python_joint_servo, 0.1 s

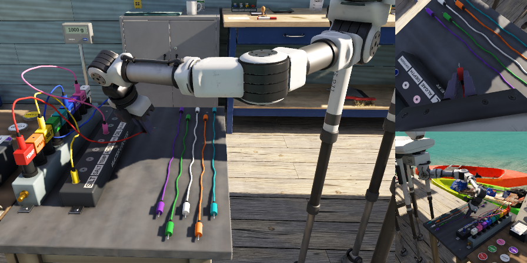R joints -31 89 94 78 -118 -90 -82, 751 -143 56, -39 -27 -88, -59 81 1, 13. Torso joints 627. Base. Camera 862 699 479, -26 -85 -46, -95 30 -1
arm.servo_j([-0.543, 1.550, 1.637, 1.358, -2.055, -1.577, -1.437])
arm.gripper.move(0.013)
torso.move(0.627)
base.move(0.000, 0.000, 0.000)

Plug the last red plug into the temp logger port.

arm.servo_j([-0.561, 1.637, 1.642, 1.452, -1.946, -1.580, -1.395])
arm.gripper.move(0.007)
